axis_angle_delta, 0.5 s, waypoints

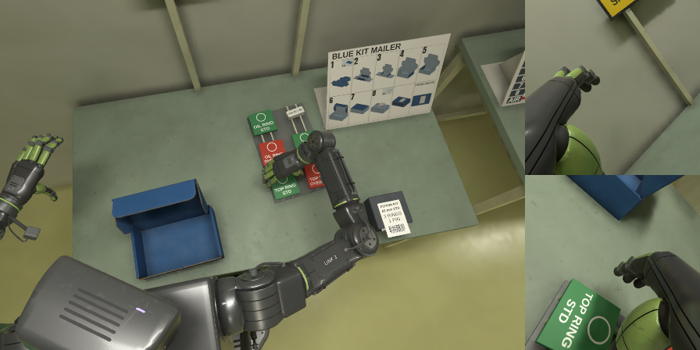R 393 -374 884, 0 0 -100, -10 99 0, 96, tips 15 -15 122, 21 109 123, 4 109 124, -12 109 120, -28 107 101. L 463 239 1122, 51 -30 -80, -70 40 -59, 96, tips 15 36 106, 21 -130 107, 4 -131 108, -12 -131 104, -30 -124 84. Base. Camera 51 -232 1945, 33 -6 -94, -20 -98 0

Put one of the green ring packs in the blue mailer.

right position: 0.0 -0.1 -5.3; rotation: -0.26 -0.71 -0.65 0.1; thumb: 0.0 0.0 0.0; index: 0.0 0.0 0.0; middle: 0.0 0.0 0.0
left position: 0.0 0.0 0.0; thumb: 0.0 0.0 -0.1; index: 0.0 0.0 0.0; middle: 0.0 0.0 0.0; ring: 0.0 0.0 0.0; little: 0.0 -0.2 -0.1
base: 0.0 0.0 0.0
